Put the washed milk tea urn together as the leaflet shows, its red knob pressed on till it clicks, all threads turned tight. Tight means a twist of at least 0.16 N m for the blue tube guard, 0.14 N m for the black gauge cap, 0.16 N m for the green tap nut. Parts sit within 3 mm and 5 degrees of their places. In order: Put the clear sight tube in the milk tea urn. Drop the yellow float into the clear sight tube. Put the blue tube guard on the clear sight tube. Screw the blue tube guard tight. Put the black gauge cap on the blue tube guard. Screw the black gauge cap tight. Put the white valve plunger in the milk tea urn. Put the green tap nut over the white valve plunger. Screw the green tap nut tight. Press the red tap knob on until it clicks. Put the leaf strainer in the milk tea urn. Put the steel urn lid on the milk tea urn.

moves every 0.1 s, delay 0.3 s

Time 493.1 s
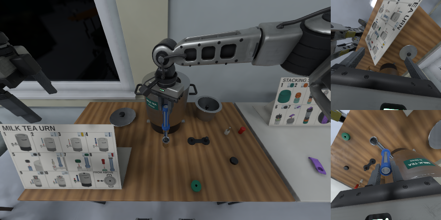C545 R502581329500600501420500561027e569515303 L419552307500600500466500594110e376514251 E500545

R501500499500555500500
R501500499500555500500
R501500499500555500500
R501500499500555500500e495488497
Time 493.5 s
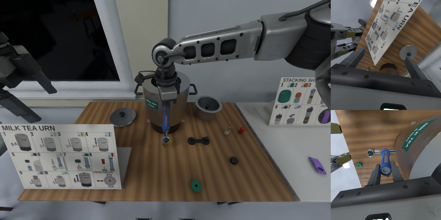C545 R502581329500600500501500600027e567510302 L419552307500600500466500594110e376513251 E500545

R501500499500555500500
R501500499500555499500
R501500499500555499500
R500500499500556499500
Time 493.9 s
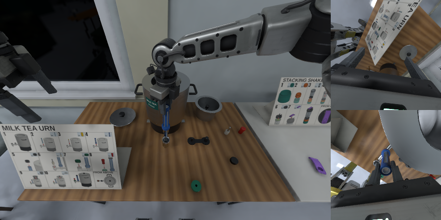C545 R502581329500600500575500567027e566506301 L419552307500600500466500594110e376513251 E500545

R500500499500555499500
R500500499500555499500
R500500499500555499500
R500500499500554499500e491486494
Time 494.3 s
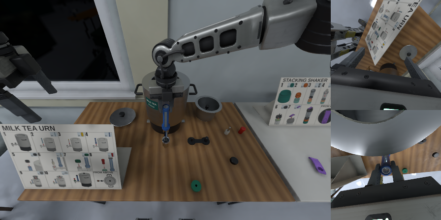C545 R502581329500600499599500490027e563502300 L419552307500600500466500594110e376513251 E500545

R500500500500551499500
R500500499500548499500
R500500499500543499500
R501500500500537500500
